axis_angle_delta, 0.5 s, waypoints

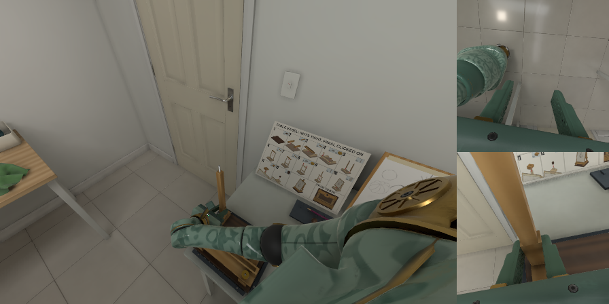R 434 -250 99, 26 -82 -51, -95 -32 3, 25. L 354 401 368, -1 0 -100, 98 18 -1, 54. Base. Head -35 42. Camera 98 -48 764, 61 -43 -67, -57 -82 0

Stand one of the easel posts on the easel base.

right position: 0.1 0.0 0.0; rotation: 0.85 -0.52 0.06 1.1; gripper: 4.5
left position: 0.0 0.0 0.0
base: 0.0 0.0 0.0
